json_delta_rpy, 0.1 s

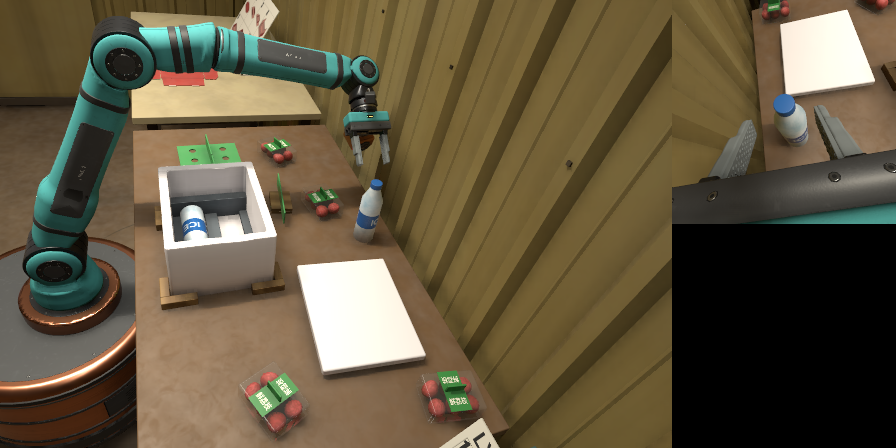R 868 -84 228, 8 -76 -65, -100 -9 -1, 64. Base. Camera 466 -950 810, 28 71 -65, 96 -23 15

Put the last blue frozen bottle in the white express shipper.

{"arm": {"position": {"x": 0.1, "y": -4.4, "z": -15.5}, "grip": 0.82}}
